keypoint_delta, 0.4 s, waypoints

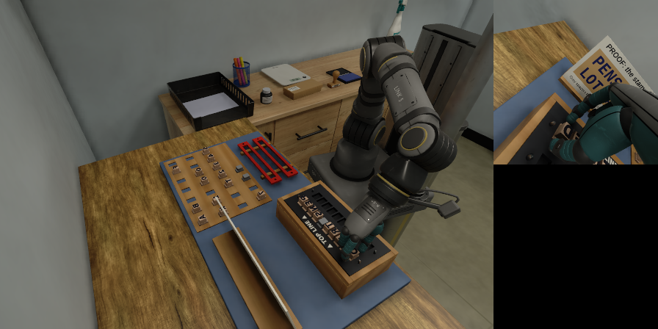R 188 454 285, -1 100 0, -88 -1 -48, 11, tips 19 20 104, 18 58 105, 4 28 69. Base. Camera 550, -1 65 76, 100 1 0

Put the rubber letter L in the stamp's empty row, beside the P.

R477480519496500498504500502t500500500i500501501m500500500 B500500500
